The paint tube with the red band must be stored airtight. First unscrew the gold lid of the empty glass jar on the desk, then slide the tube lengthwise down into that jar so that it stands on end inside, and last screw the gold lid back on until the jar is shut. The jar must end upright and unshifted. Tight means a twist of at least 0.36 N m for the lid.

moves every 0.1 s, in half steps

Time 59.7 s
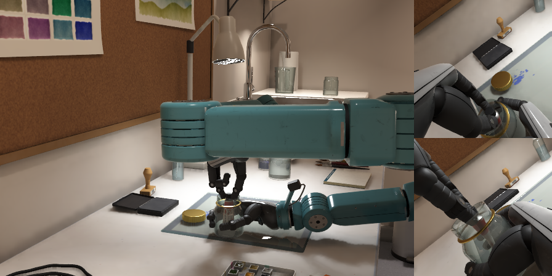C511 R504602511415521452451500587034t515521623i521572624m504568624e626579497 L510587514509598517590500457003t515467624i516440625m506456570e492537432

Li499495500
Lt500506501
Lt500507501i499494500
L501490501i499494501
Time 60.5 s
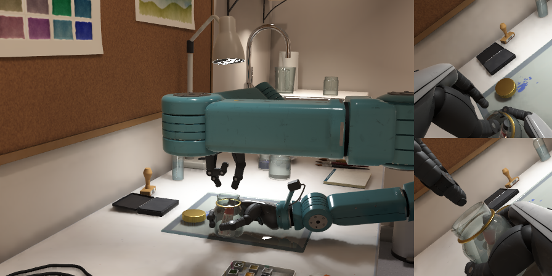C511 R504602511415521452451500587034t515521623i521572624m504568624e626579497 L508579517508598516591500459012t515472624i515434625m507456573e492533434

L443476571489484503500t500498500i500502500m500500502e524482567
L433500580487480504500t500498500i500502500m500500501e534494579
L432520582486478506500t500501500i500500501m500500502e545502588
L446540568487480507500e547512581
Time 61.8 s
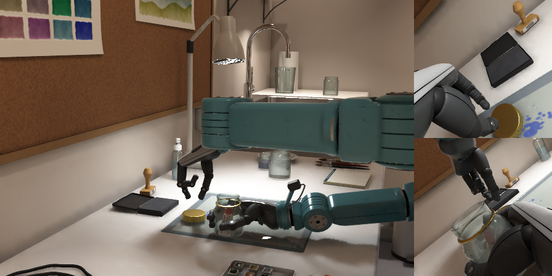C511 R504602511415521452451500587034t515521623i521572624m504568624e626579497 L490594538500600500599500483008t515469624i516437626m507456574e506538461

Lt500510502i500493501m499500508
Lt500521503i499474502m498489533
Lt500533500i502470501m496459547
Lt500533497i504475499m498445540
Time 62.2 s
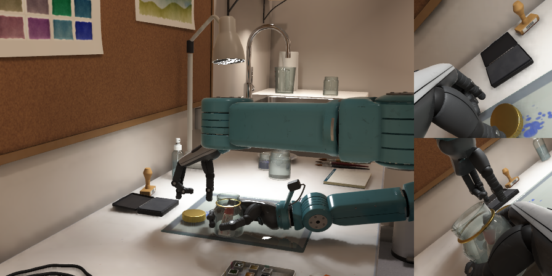C511 R504602511415521452451500587034t515521623i521572624m504568624e626579497 L490595538500600500599500483058t515495626i516409628m504434617e506538461

Li506485497m500456518
Lt500512497i504489497m501478503
Ri499483497m501485492 Li502491498m501487499
hold
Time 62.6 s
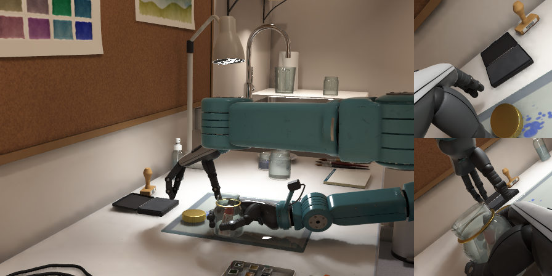C511 R504602511415521452451500587034t515521623i521572624m504568624e626579497 L490594537500600500599500483096t515512623i521397625m504398626e506538461

Lm500494500
L500502500t500493502i500503501m500502500
L500514500t500490502i500509501m500509500
L499528501t500491501m500512500
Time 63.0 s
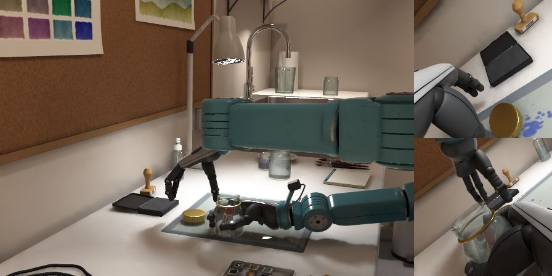C511 R504602511415521452451500587034t515521623i521572624m504568624e626579497 L490596537500600500599500483089t515505625i521402626m504401625e506539461

L500542503m500510500
L500546503t500497500i500505500m500505500
L500542500t500496500i500505500m500503500
L500532500i500503501m500501500
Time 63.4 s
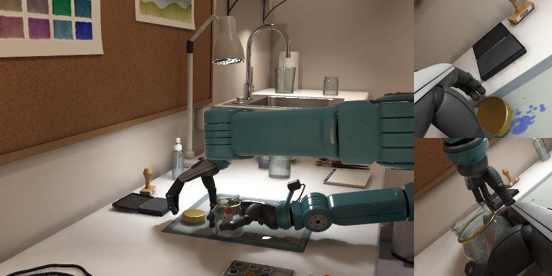C511 R504602511415521452451500587034t515521623i521572624m504568624e626579497 L490605538500600500599500483077t515500625i521408625m504408625e508543461

L500520500t500499500i500501500
Lt500499500i500502500m500501500
Lt500493501i500506500m500503500
Lt500487501i500509501m500505500
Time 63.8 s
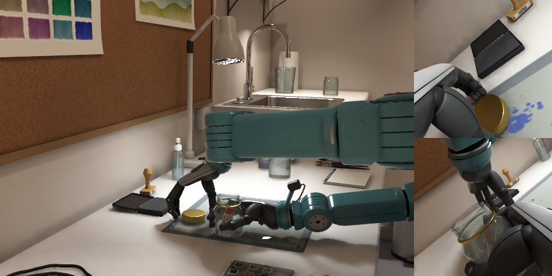C511 R504602511415521452451500587034t515521623i521572624m504568624e626579497 L490607538500600500599500483070t515496625i521412626m504410625e508545462

Lt500500499i500501500m500501500
Lt500499499i500503499m500505500
Lt500495499i500496499m500510500
Lt500489500m500512500
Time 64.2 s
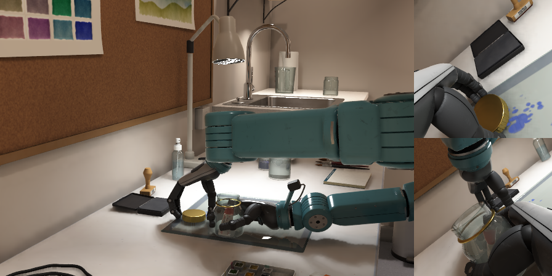C511 R504602511415521452451500587034t515521623i521572624m504568624e626579497 L490607538500600500599500483059t515490624i521413625m504418625e508545462

Lt500488500m500512500
Lt499500500i500502500m500502500
Lt500495499i500507500m500502499
Lt500489499i500510500m500504498
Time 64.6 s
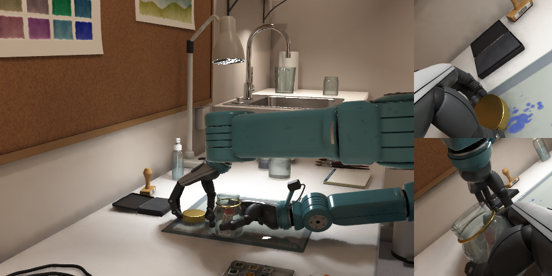C511 R504602511415521452451500587034t515521623i521572624m504568624e626579497 L490607538500600500599500483054t515487624i521416625m504420626e508545462

Lt501484498i500510500m500505498
L500488500t500486499m500507499
L500472500500498500500t500485498i500509500m500510499
L500448500500496500500t500485498i500509499e496470501
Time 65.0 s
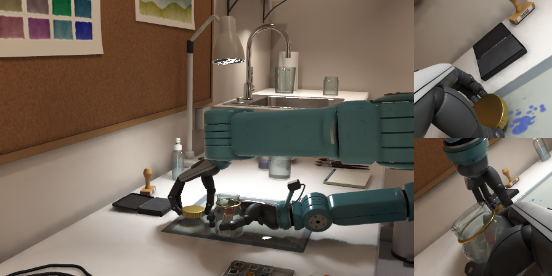C511 R504602511415521452451500587034t515521623i521572624m504568624e626579497 L490603538500600500599500484051t515485624i521419626m504420626e508543461

L500430500500494500500e496460501
L501414499500492500500t500484498e496456501
L506406494500490500500e497456500
L523416475500486500500e490460490
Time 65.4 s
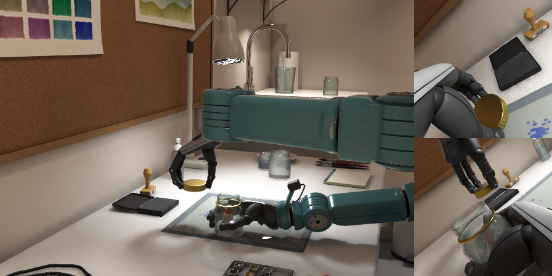C511 R504602511415521452451500587034t515521623i521572624m504568624e626579497 L491585537500600500600500490051t515486625i521420625m504421626e507535461

L541436451500484500500
L555466431499482499500
L562488424499480499500e480482472
L561500425499482499500e486472477
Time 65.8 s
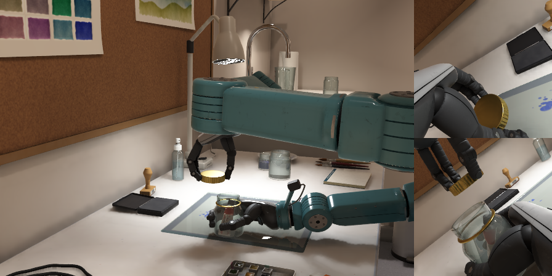C511 R504602511415521452451500587034t515521623i521572624m504568624e626579497 L503578523500600501600500503051t515486625i521420625m504421626e502530456

L554502432497484500500e492468483
L537512452497488500500e497474492
L523522472e501480499
L510520487e500488497
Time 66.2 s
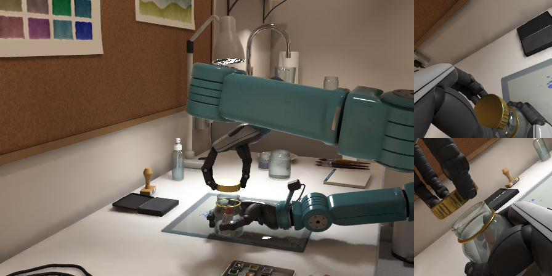C511 R504602511415521452451500587034t515521623i521572624m504568624e626579497 L510581514499600500600501510051t515486625i521420625m504421626e501524453

hold
L500502500499498499500
L500502500
L500502500
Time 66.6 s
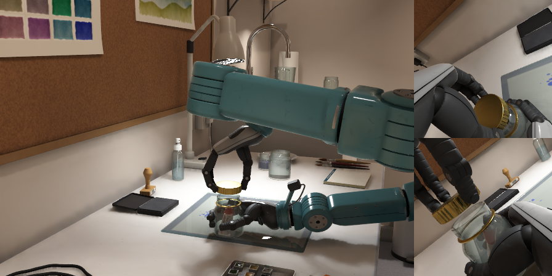C511 R504602511415521452451500587034t515521623i521572624m504568624e626579497 L510581514500600500599500511051t515486625i521420625m504421626e501524453

L500506500
L500510500e501496501
L500514500e501492501
L501514501e503492503
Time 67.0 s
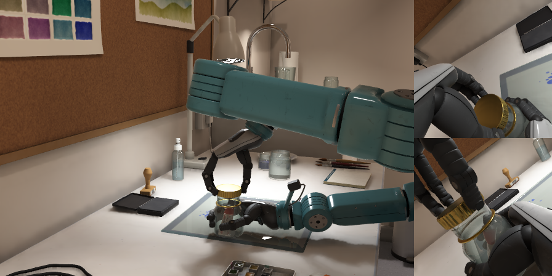C511 R504602511415521452451500587034t515521623i521572624m504568624e626579497 L510584514500600500599500511051t515486625i521420625m504421626e502523453

L499514501e501498501
L499512501
L500514500
L500514500500502500500
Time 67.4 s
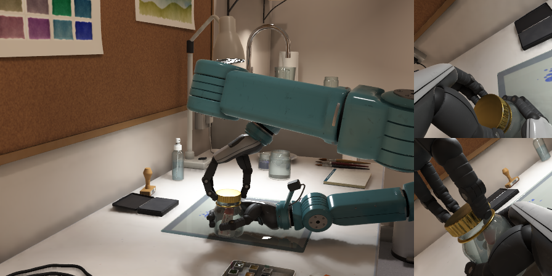C511 R504602511415521452451500587034t515521623i521572624m504568624e626579497 L510586514500600500599500511051t515486625i521420625m504421626e502523454

L500510500500510500500
L499504499500522500500
L499504499500540500500
L499504499500556500500
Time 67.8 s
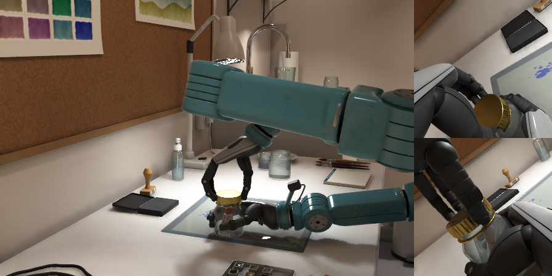C511 R504602511415520452451500587034t515521623i521572624m504568624e626579497 L510587514500600500599500490051t515486625i521420625m504421626e500524451

L499506499500576500500
L500506500500592500500
L500504497500602500500
L500504497500604500500e470510411
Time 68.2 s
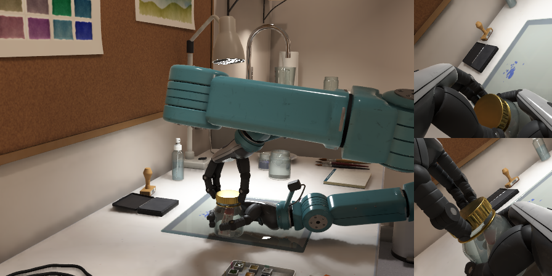C511 R504602511415520452451500587034t515521623i520572624m504568624e626579497 L510587514500600500572499431051t515486625i521420625m504421626e493525436

L500506497500604500500
L501506499500604500500
L500506497501596499500e492504449
L501506496500586497500
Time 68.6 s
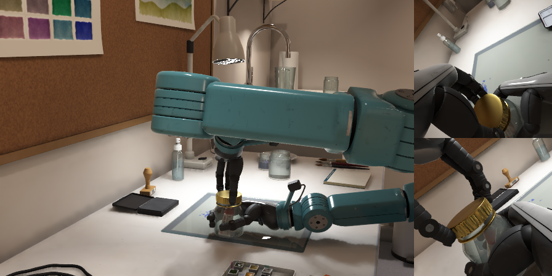C511 R504602511414520452451500587034t515521623i520572624m504568624e626579497 L510587514500600500517500401051t515486625i521419625m504421626e490526422

L500506497499580499500
L500506497499578499500
L500504497500578500500
L500506497499584499500e503534531
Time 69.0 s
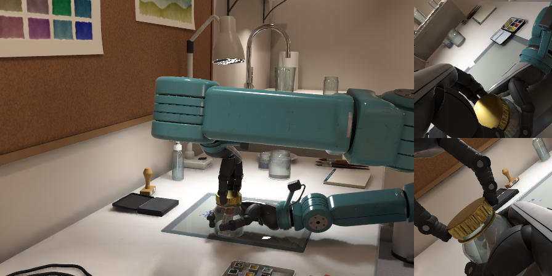C511 R504602510414520453451500587034t515521623i520572624m504568624e626579497 L510587514499600501455500411051t516486625i521419625m504421626e490528422

L500506497499594499500
L501506499499592499500
L501504499499576499500
L501504499497552500500
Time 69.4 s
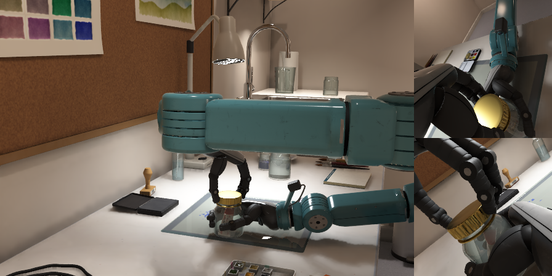C511 R504602511414520453452500587034t515521623i520572624m504568624e626579497 L510587514501600501413501450051t515486625i521420625m504421626e492534433

hold
L503504497499508501500
hold
L500504497
hold
Lt500492499i499504500m501504499
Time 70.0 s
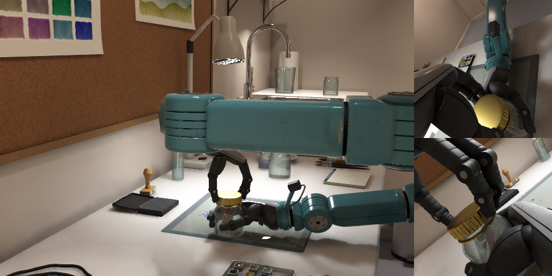C511 R504602511414520453452500587034t515521623i521572624m504568624e626579497 L510587514500600501410500456051t515486625i521420625m504421626e493534436

Lt500501500i500501500m500501500
Li500499500m500499500
Lt500501500i500498500m500498500
Lt500501500i500497500m500497500
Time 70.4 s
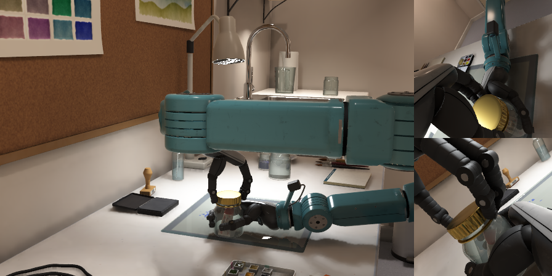C511 R504602511414520452451500587034t515521623i521572624m504568624e626579497 L510588513500600500410500456054t515488625i521418625m504419626e493534436

Lt500502500i500497500m500497500
Lt500508500i500492500m500492500
Li500494500
Lt500505500
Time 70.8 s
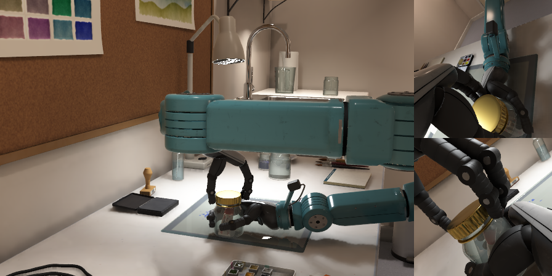C511 R504602511415521452451500587034t515521623i521572624m504568624e626579497 L510588513500600500410500456069t515495625i521411625m504411626e493534436

hold
L500500500500488500500
L500500500500464500500
L500500500500438500500e486486449
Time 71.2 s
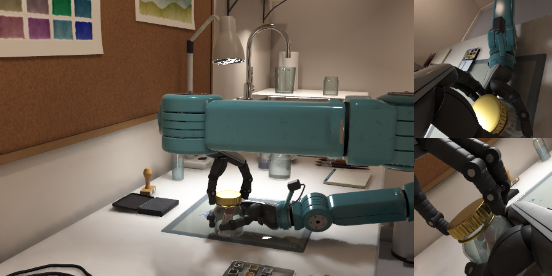C511 R504602511415521452451500587034t515521623i521572624m504568624e626579497 L510588513500600500419500441070t515496625i521411625m504411626e492534433

L499500499500418500500
L500500500500410500500
L500498500501412499500
L501498501501418499500
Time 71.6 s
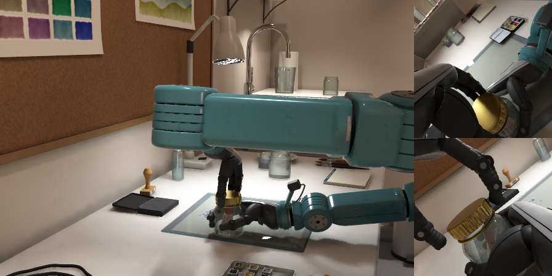C511 R504602511415521452451500587034t515521623i521572624m504568624e626579497 L510588513500600500469499405070t515496625i521411625m504411626e490530422

L501500499501420499500
L501500499500420500500e500508500
L500500500500414500500
L500500503500406500500
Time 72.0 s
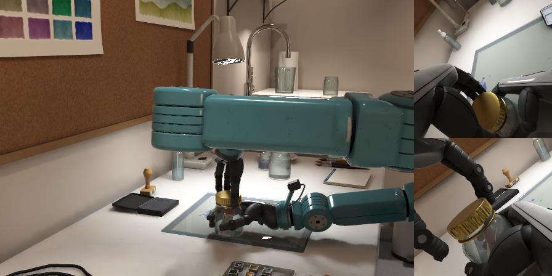C511 R504602511415521452451500587034t515521623i521572624m504568624e626579497 L510588513500600499528499404070t515496625i521411625m504411626e489531421

L499500504501400501500
L499500501501398501500
L499498501501408501500
L500500500500424500500
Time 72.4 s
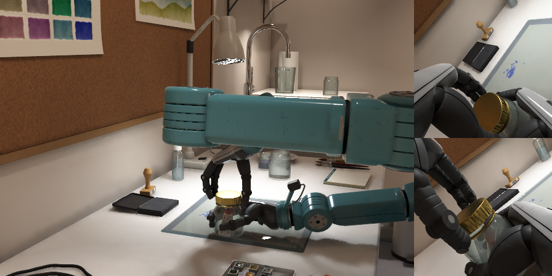C511 R504602511415521452451500587034t515521623i521572624m504568624e626579497 L510587513500600501583500444070t515496625i521411625m504411626e492532435

L500500500499450501500e517492548
L500500500499476501500
hold
hold
hold
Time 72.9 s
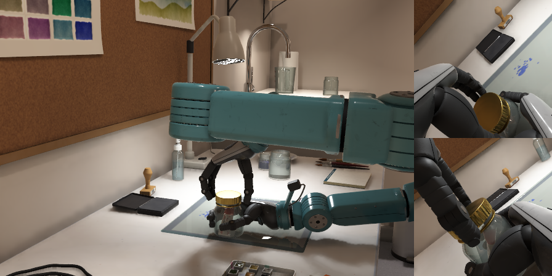C511 R504602511415521452451500587034t515521623i521572624m504568624e626579497 L510588513500600500591500458070t515496625i521411625m504411626e494531441

L499498501t500496500i500506500m500505500
L499496504
Lt500496500m500505500
Lt500496500i500505500m500505500
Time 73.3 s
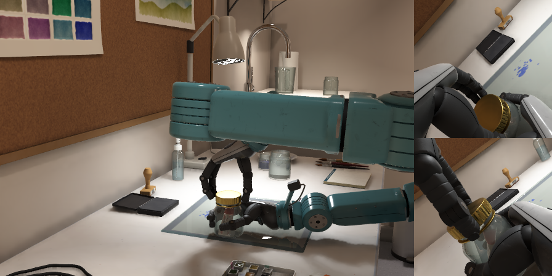C511 R504602511415521452451500587034t515521623i521572624m504568624e626579497 L510587514500600500591500458061t515492625i521416625m504416626e494531441

Li500505500m500505500
Lt500497500i500505500m500505500
Lt500496500i501500500m500506500
Lt500496500i500499500m500506500
Lt500499500i500501500m500501500
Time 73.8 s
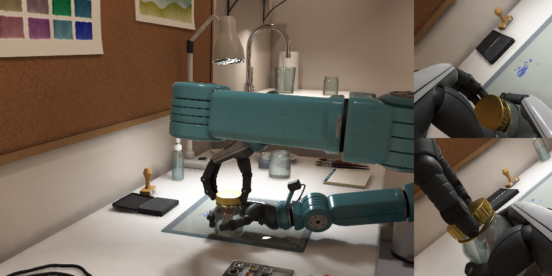C511 R504602511415521452451500587034t515521623i521572624m504568624e626579497 L510587514500600500591500458053t515488625i521420625m504421626e494531441

Lt501488499i500509499m500504498
Lt501476496i500517498m501508497
L500500500500504500500t502468493i499521496m501512496
L500500500500524500500t502470493
L500500500500546500500t502468493i499522496m500514497
L499500499499570499500
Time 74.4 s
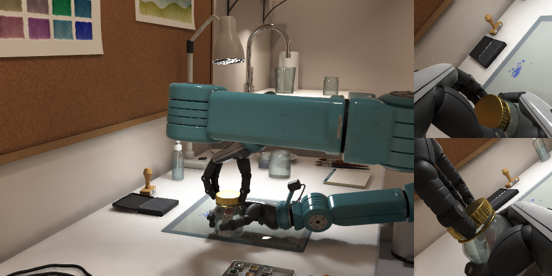C511 R504602511414521452451500587034t515521623i521572624m504568624e626579497 L510587514500600500582500443050t516486624i521421625m504422625e493531437

L500500500499586499500e479496425
L501502499500594500500
L501502499501594499500
L500502497500592497500
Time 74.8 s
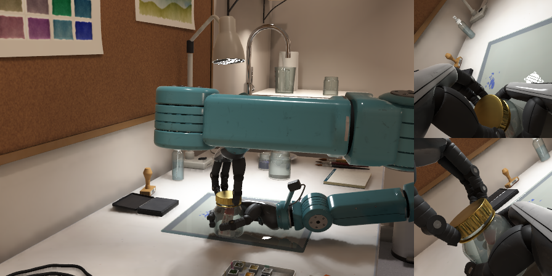C511 R504602511414521453451500587034t515521623i521572624m504568624e626579497 L510587514499600500539500408049t516487625i521422625m503422625e490531423

L500502497499588499500
L500502497499584499500t500468492
L500502500499584499500
L500502500499580499500e503504523
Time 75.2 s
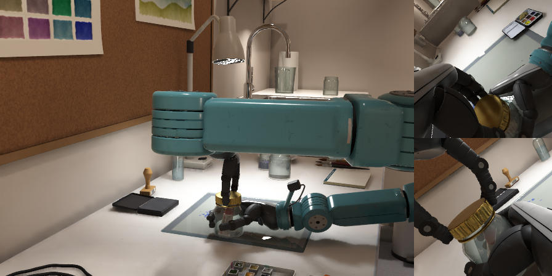C511 R504602510414520453452500587034t515521623i520572624m504568624e626579497 L510587514500600500470500405049t516486625i521422625m503422625e489532421

L501502499499574499500
L501500499499566499500
L501500499499558501500
L501500499499550501500t496468492m502512497
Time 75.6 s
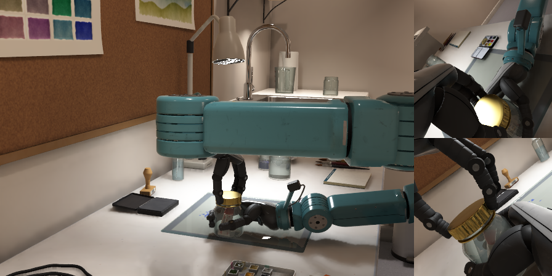C511 R504602511414520453452500588034t515521623i520572624m504568624e626580496 L510587514501600501430501429049t520486625i520421625m503423625e490534428

L501500499499544501500
L501500499499540501500t492468492
L503502497497536503500
L501502496496528501500
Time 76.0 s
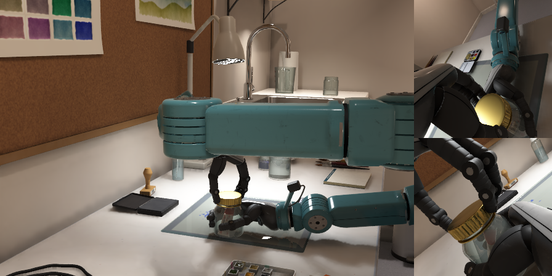C511 R504602511414520454453499588034t515521623i521571624m504568623e626580496 L510587514501600501414501450048t521486625i520421625m503424625e492536435

Lt491468491
Rt503532491i499485497
Lt489468491i501523495
hold
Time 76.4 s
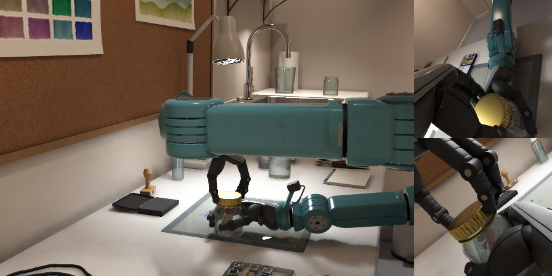C511 R504602511413521454453499588034t515521623i520571623m504568623e626580495 L510587514501600501411502454048t519486624i520421625m503424625e493536436

Rt501516497i500493499m501492496 L501500496497498503500t489473493i502520496m502509498
Rt500499500i501500500m500499500 L501500496497482503500t490476495i502518497m502508499e494488483
Ri500501500m500501500 L501500496499478501500t490478496i501516498m502507499
Rt500499500i500502500m500501500 Lt492480496i500515498
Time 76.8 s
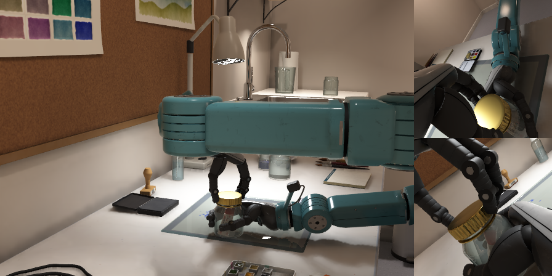C511 R504603511414521454453500588038t516517623i520572623m504569624e625580496 L510587514501600500417501445049t512486624i522421625m504423626e492535433

Ri500502500m500502500 Lt497484497i500511498m501507498
Rt499500500i500502501m500502500 Lt501484498
Rt500493501i500510502m500513501 Lt503484498
Rt500485501i501519501m500520500 Lt504484499
